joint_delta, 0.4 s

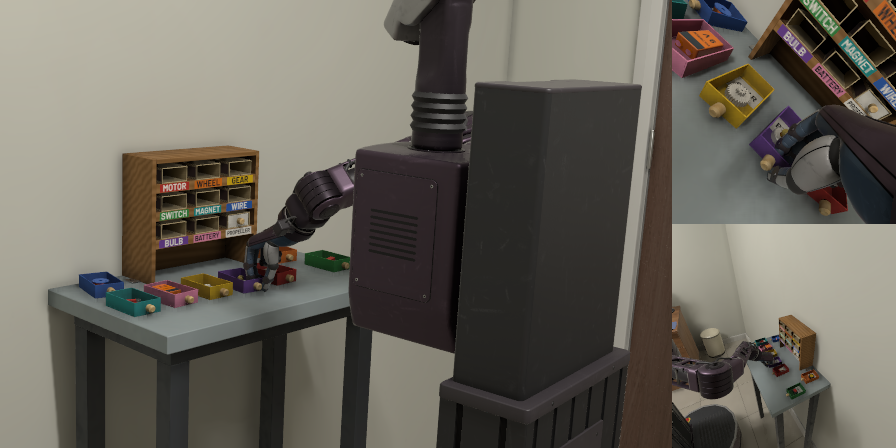R joints 105 58 -121 121 42 -57 84, 508 -200 864, 9 0 -100, 100 -2 9, 4, tips 13 31 105, 20 48 105, 5 47 106, -8 34 55, -18 33 50. Torso joints 578. Base. Camera -572 975 1297, 61 -77 -20, -78 -63 5

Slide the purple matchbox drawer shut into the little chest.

R516503505504522492487496t500505500i500496500m500495500r500500500l500500499 B500500500
